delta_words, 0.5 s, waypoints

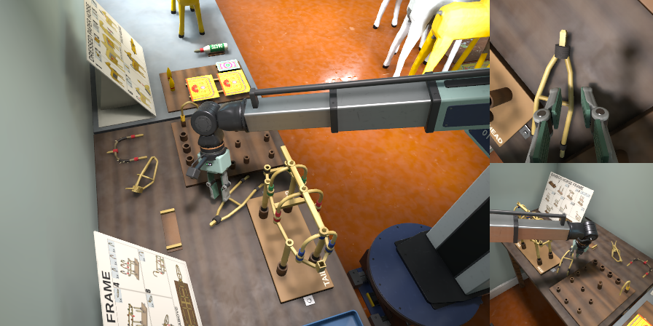R -47 851 559, 13 91 -38, -87 29 40, 25. Base. Camera 884, 2 79 62, 100 -3 0

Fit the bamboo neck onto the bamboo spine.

R right 3 down 20 near 8
